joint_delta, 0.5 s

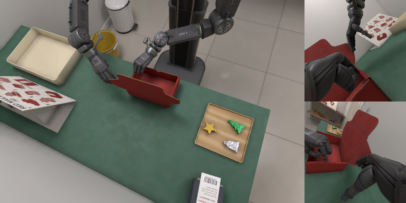R joints 30 48 -44 94 83 -53 -28, 492 -182 134, -10 19 -98, 62 78 9, 81, tips 13 -11 103, 18 89 104, 4 89 105, -10 89 102, -24 88 86. L joints 0 6 -54 95 -57 -39 67, 422 -88 78, 54 -19 -82, -78 26 -57, 0, tips 18 -37 68, 15 -45 106, 5 -36 62, -8 -34 55, -19 -32 50. Torso joints 847. Base. Camera 778 244 869, -29 -22 -93, -40 91 -9

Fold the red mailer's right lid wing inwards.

R487442567357647514517499t500500500i500500500m499501500r500500500l500500500 L504497501485505501500500t500500501i503519492m500500500r500500500l500500500 B500500500
